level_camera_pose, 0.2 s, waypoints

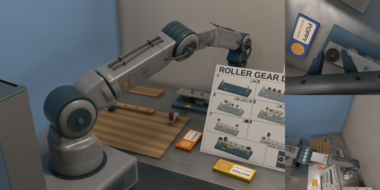R 327 688 1342, 0 100 0, -100 0 -6, 38. Base. Camera 765, -2 44 90, 100 5 0
R582672585500600500400500494038 B500500500

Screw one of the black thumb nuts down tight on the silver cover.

R582672585500600501415500447038
